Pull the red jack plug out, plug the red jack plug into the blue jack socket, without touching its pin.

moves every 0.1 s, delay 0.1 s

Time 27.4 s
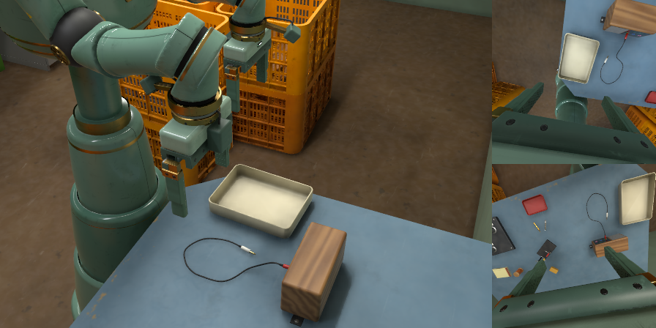C540 R485636398500600500545500589110e436600447 L502651483500600499455499411110e463609543

hold
R500501500 L500501500
R500506500e500506500 L500506500e500506500
R500512500e500513500 L500512501e500513500
R499518500e500519500 L499518501e499519500
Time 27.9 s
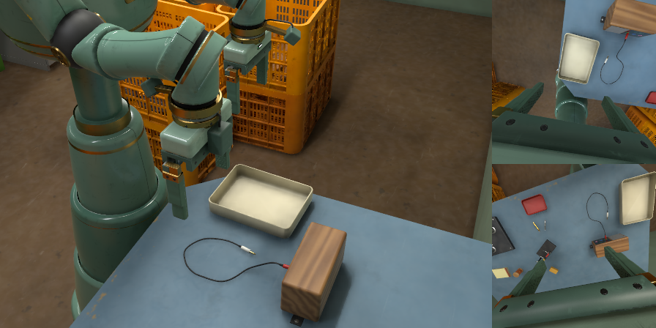C540 R485638398500600500545500589110e436601447 L502653483500600499455499411110e463610543

R499522500e500521501 L499522500e500521501
R500526500e499522501 L500526500e502522502
R500524501e500522501 L500524500e502521501
R500523500e500522501 L500523500e501521501
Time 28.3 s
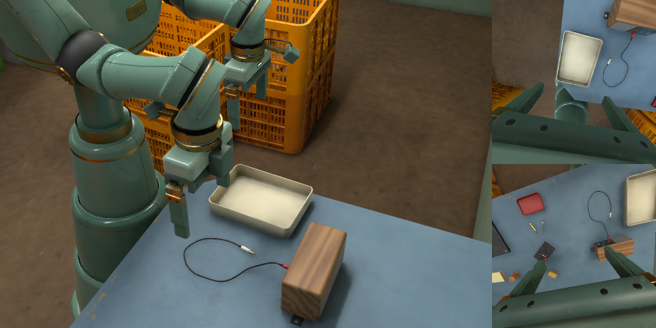C540 R485648398500600501545500589110e436610447 L502663483500600499455499411110e463618543

R500521500e500521500 L500521500e500521500
R500520500e500521500 L500520501e500521500
R500519500e500521500 L499519500e499521500
R500521501e500521500 L499521500e500521500
